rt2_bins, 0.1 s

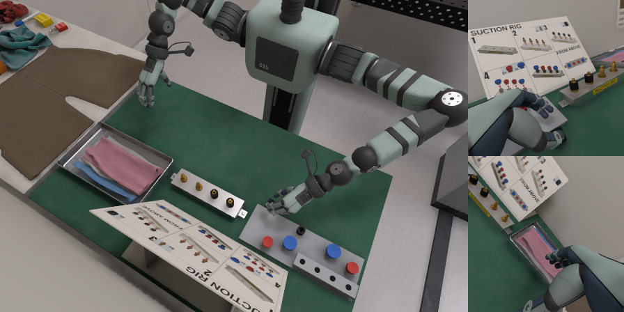R 430 -246 176, -1 0 -100, 100 1 -1, 81, tips 12 -11 103, 18 88 105, 4 90 105, -11 90 102. L 508 202 44, 9 -62 -78, -98 6 -17, 32, tips 13 -17 104, 20 -61 106, 5 -62 106, -9 -33 55. Base. Camera 832 267 802, -45 -27 -85, -51 86 -1

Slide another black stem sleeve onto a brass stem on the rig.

0 128 128 128 128 128 128 0 128 128 128 128 128 128 128 128 128 128 128 128 127 128 127 126 127 127 155 128 128 128 128 128 128 128 128 128 128 128 128 128 128 128
